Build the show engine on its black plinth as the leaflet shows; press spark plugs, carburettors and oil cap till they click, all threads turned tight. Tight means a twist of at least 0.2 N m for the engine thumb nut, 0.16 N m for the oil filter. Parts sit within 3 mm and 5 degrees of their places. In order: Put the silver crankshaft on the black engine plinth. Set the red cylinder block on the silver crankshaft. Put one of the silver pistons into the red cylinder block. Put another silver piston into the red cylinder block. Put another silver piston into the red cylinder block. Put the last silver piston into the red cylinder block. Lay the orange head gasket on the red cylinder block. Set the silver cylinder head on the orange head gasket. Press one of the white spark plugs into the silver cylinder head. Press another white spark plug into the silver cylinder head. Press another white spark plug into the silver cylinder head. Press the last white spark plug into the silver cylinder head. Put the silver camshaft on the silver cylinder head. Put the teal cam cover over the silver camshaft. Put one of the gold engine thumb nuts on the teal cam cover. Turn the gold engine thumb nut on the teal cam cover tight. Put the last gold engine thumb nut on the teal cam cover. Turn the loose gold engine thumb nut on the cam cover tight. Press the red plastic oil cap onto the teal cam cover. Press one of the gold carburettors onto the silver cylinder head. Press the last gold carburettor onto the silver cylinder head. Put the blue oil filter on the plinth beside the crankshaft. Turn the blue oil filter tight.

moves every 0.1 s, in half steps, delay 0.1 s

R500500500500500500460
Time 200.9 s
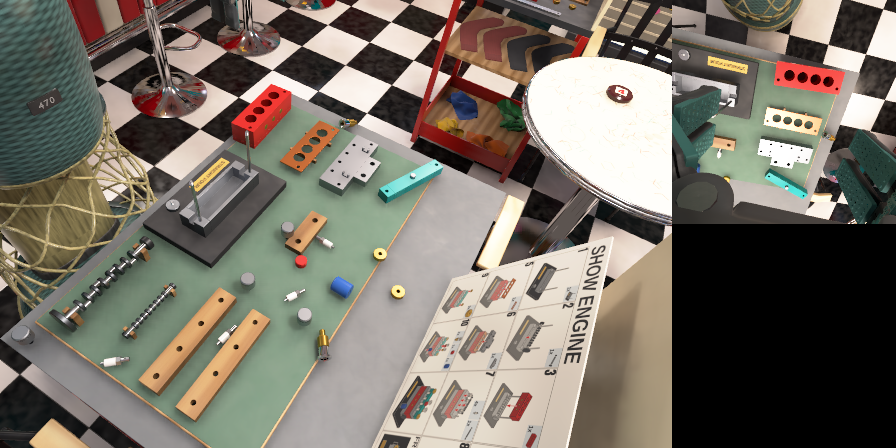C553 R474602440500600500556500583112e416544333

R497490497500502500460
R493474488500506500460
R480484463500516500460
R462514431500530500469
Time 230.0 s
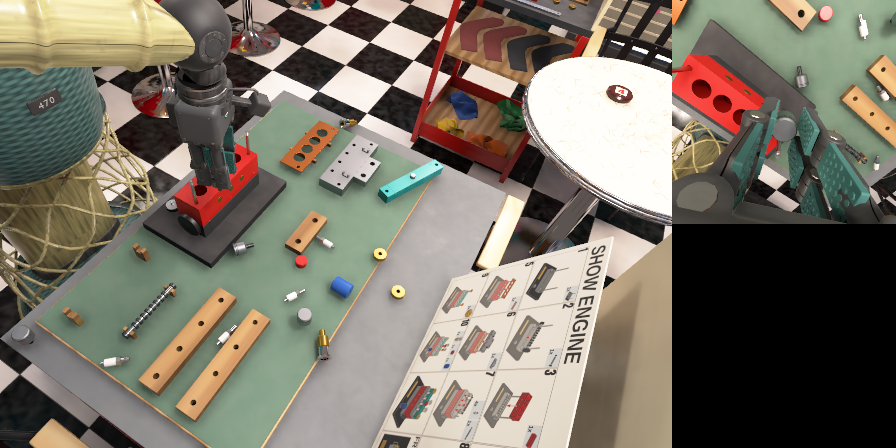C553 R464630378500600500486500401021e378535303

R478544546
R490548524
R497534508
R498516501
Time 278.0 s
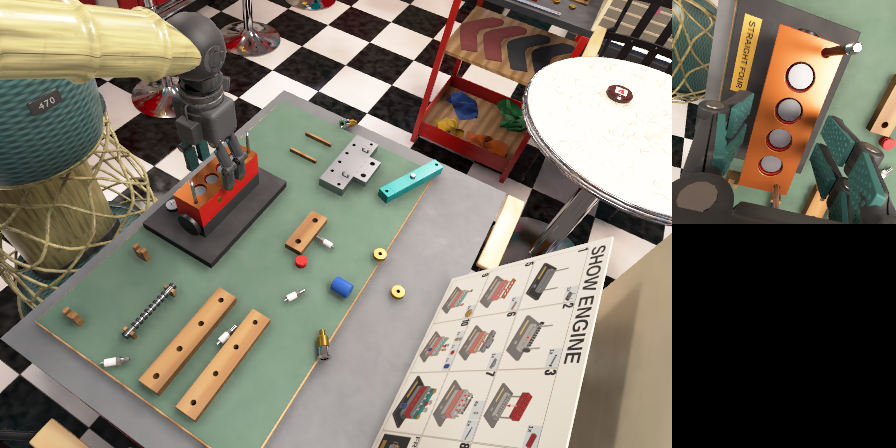C553 R462645390502600500587499451067e388539306

R519408509
R549422525
R578452541
R598492548499500503500
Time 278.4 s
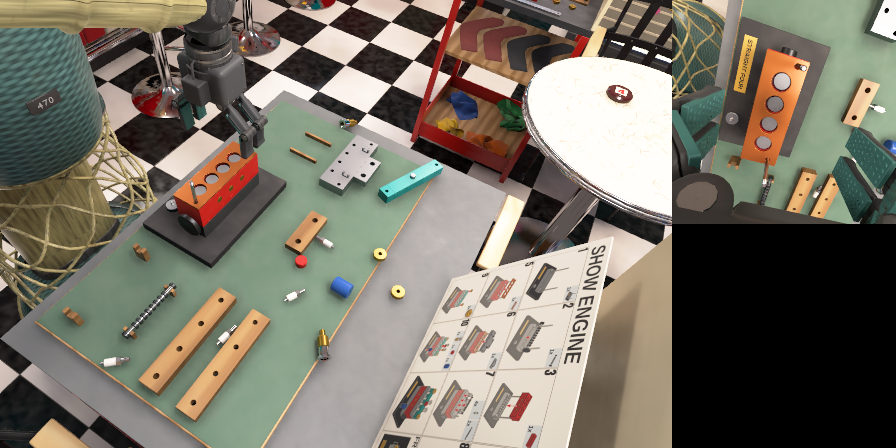C553 R471629395502600501587499451107e390535312

R603522550
R599538549
R599542549
R602542551
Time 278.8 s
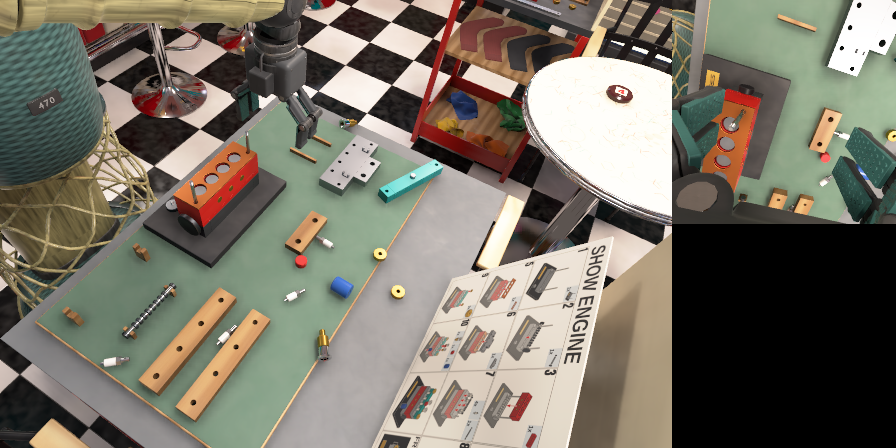C553 R493635406500600500587500451107e409542325

R602542551e577540570
R599542549e574544573
R596544548e572552572
R592558544499502498500e568560569
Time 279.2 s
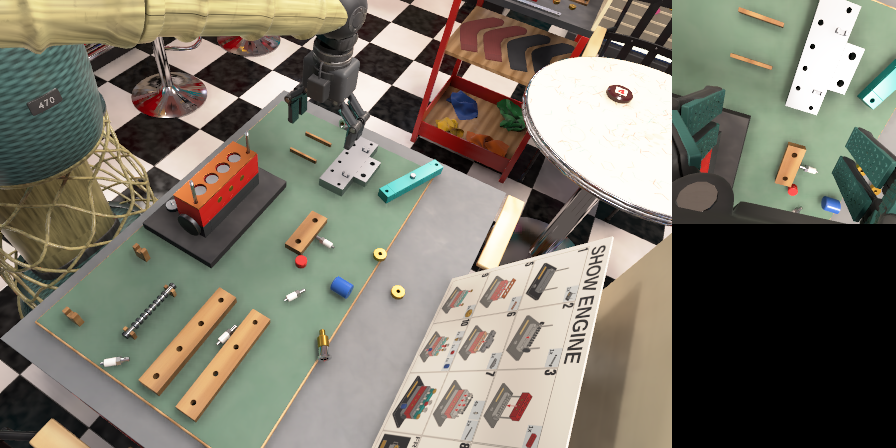C553 R514644416500600500587500451107e426553340

R582572539e561564563
R557582528e547560545
R536582518e533552527
R516564506
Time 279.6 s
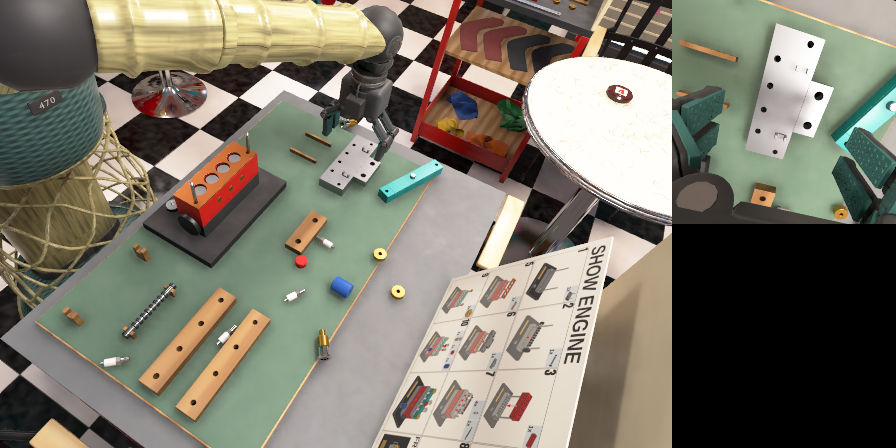C553 R527660423499600500587501450107e437566351

R505542502
R501520502
hold
hold
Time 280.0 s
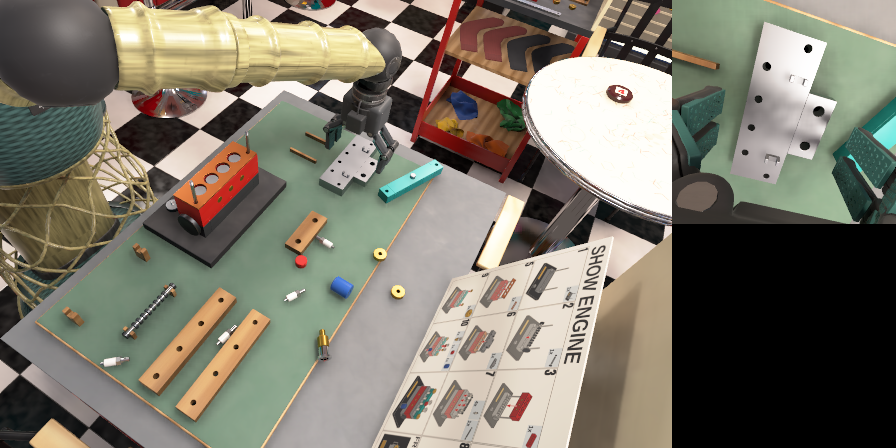C553 R528666423500600500587500450107e438569352

hold
hold
hold
R499500498
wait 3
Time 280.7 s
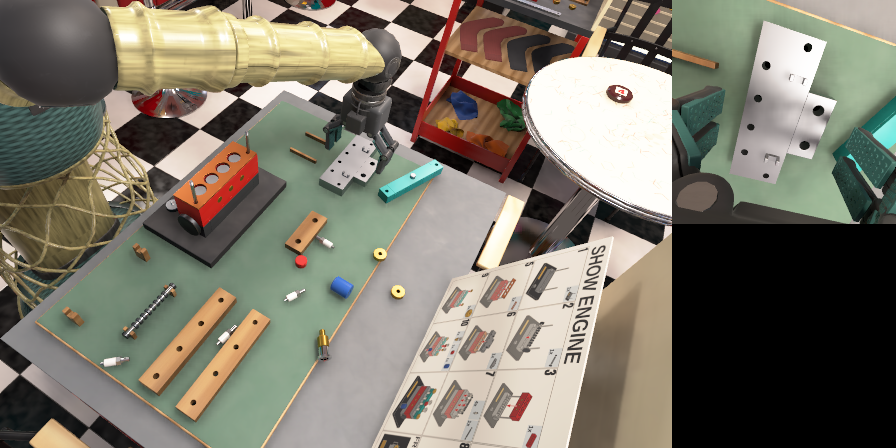C553 R528666423501600500587500450107e438569351

R500512500
R503526501
R503534501501500502500
R500534500
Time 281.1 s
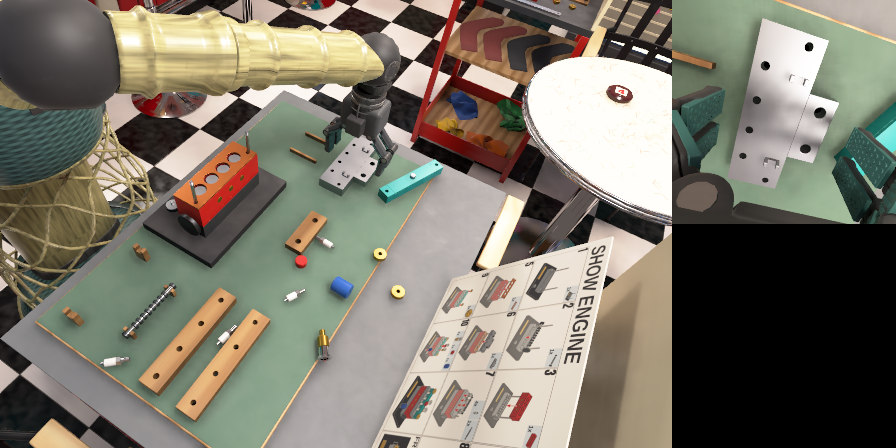C553 R528669423500600500587500450107e439571352

R498526501
R498516501
R500508500
hold
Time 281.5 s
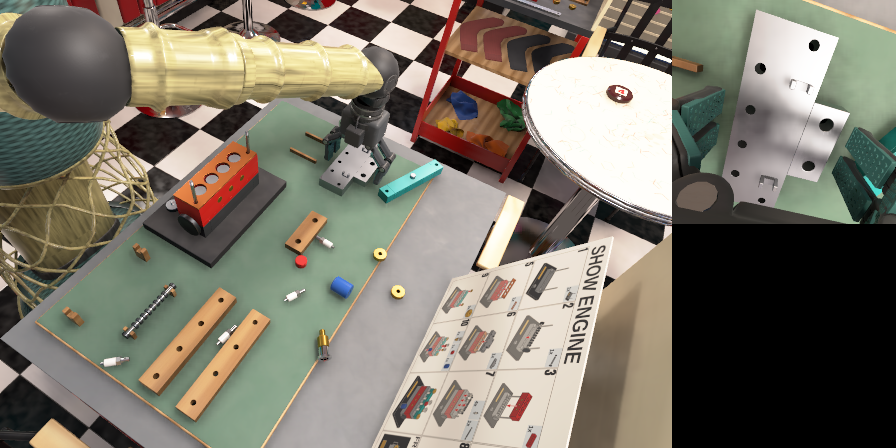C553 R528674423500600500587500450107e440574351

hold
R500498500500500500460
R500498500500500500460
R500500500500500500460
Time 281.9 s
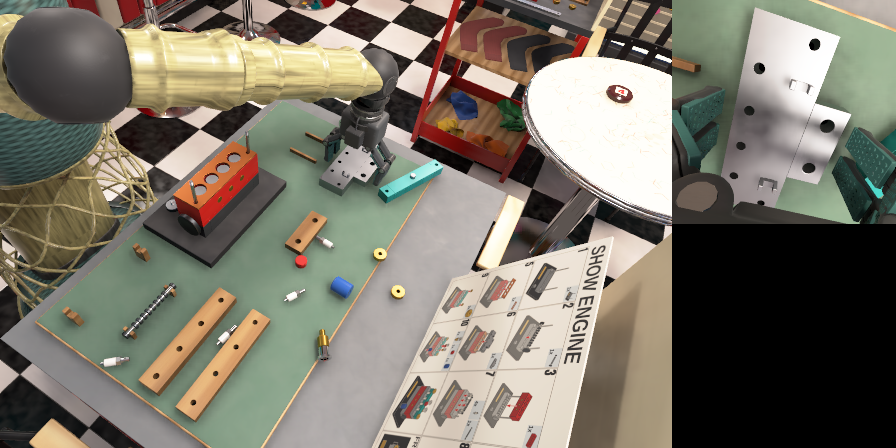C553 R528674423500600500587500450099e440574351

R500500500500500500460
R500500500499500498490
R500500500500500500490
R500500500500500500490
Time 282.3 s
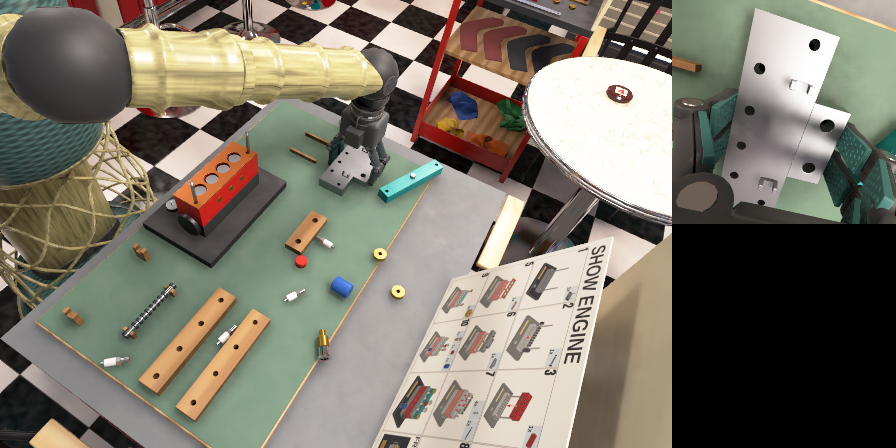C553 R528674423500600500587500450086e440574351

hold
hold
hold
hold
R500482500
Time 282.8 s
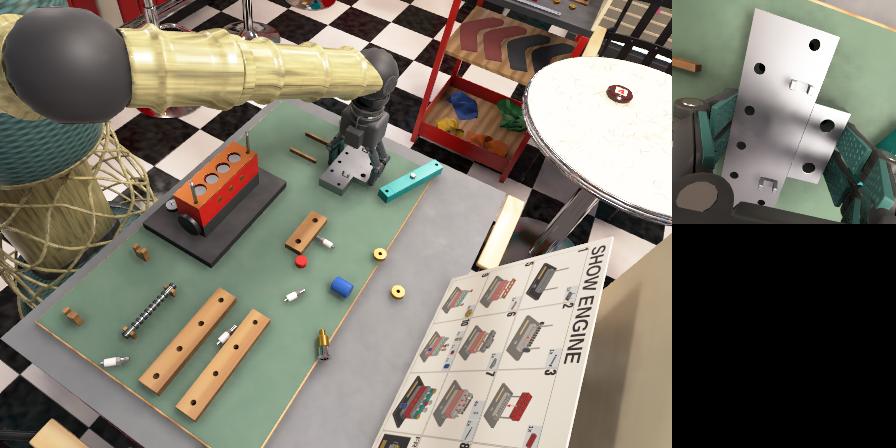C553 R528674423500600500587500450086e440574351

R500460500
R497426499
R490396496e475444493
R472388486e464430481
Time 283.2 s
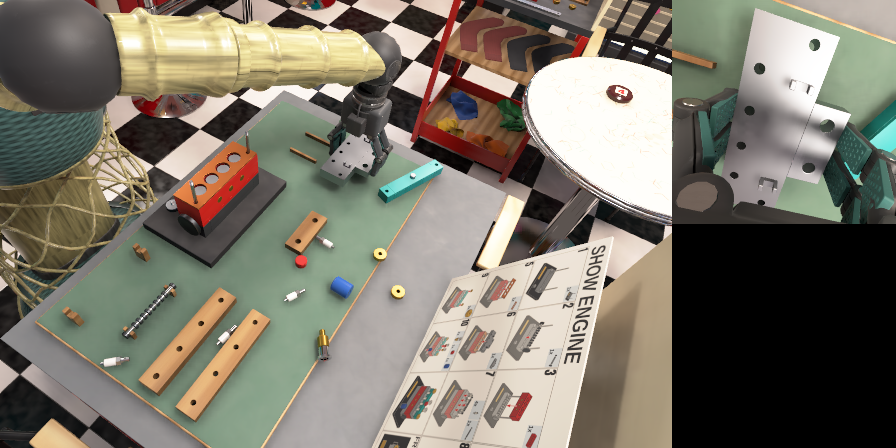C553 R527661422500600500587500450086e437566350

R456392477e455430465
R435410464e445434447
R420426455e436438436
R409442449e430444432
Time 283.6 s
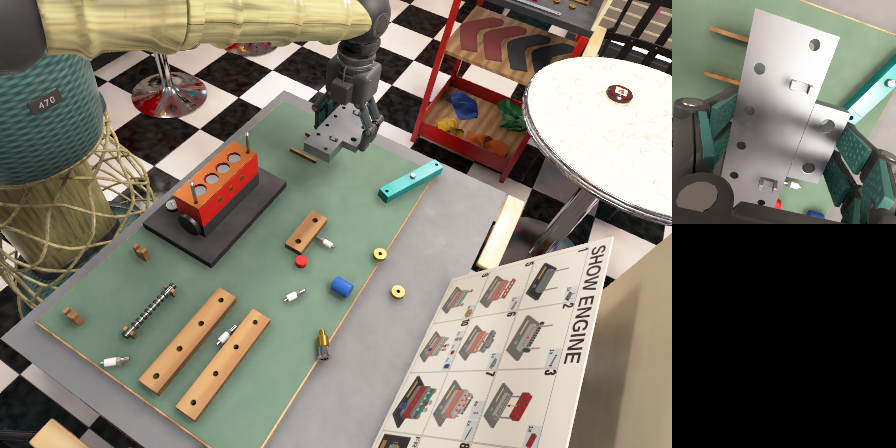C553 R515642415501600500587499450086e425552340

R404450447e425448430
R402454448e423454430
R402454448e419458432
R401454446e416462434
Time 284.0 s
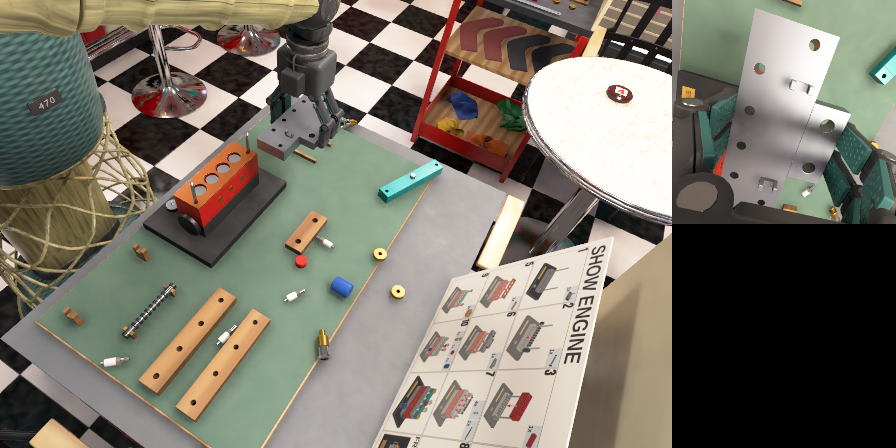C553 R494632404501600500587499450086e408541325

R401456446e413466437
R399458447e411470438
R403466450e412478441
R421500457e434492452
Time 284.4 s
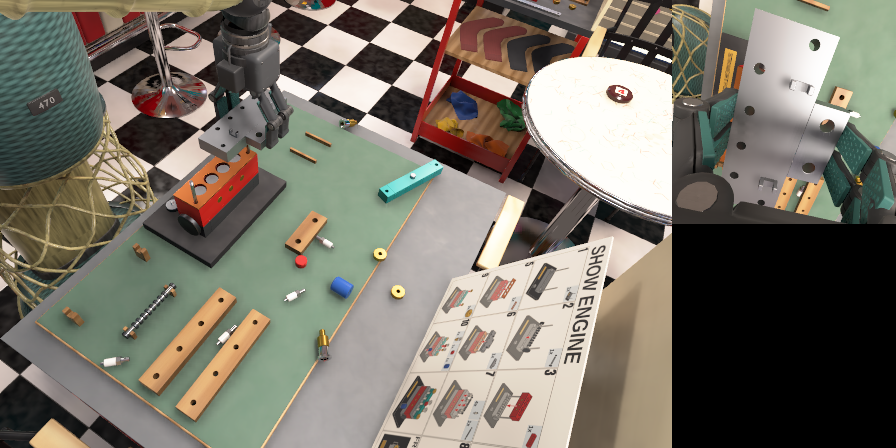C553 R473624393501600500587499450086e389534311

R441534468e463508464
R471544482e489514479
R491532495e503512492
R498514501e506506500
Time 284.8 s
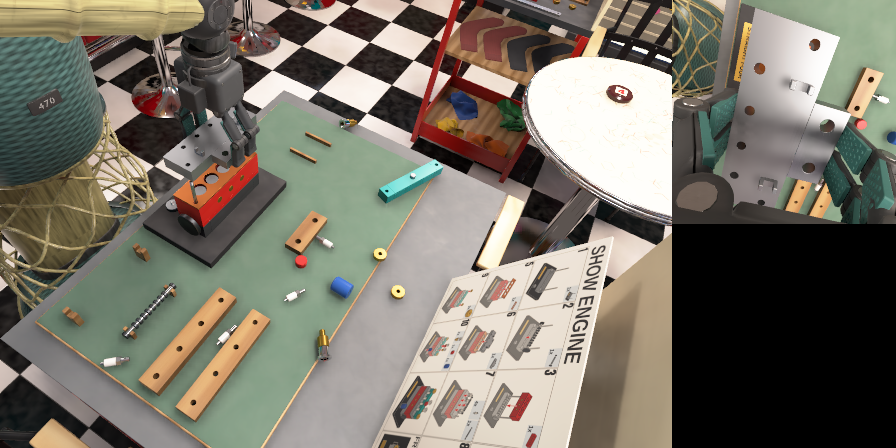C553 R465632388500600500587500450086e385537306

Re502500499
R498496501
hold
hold
